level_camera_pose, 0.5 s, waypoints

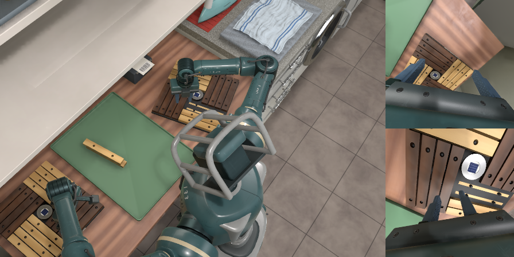R 55 1484 1024, 0 100 0, 99 0 15, 42. L -299 1341 462, 0 100 -1, -19 -1 -98, 110. Base. Camera 2399, 5 86 51, 100 -6 0
R514871506500600500599500515042 L425835365500600499481499402110 B500500500

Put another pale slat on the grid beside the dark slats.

R472871479500600500582500558042
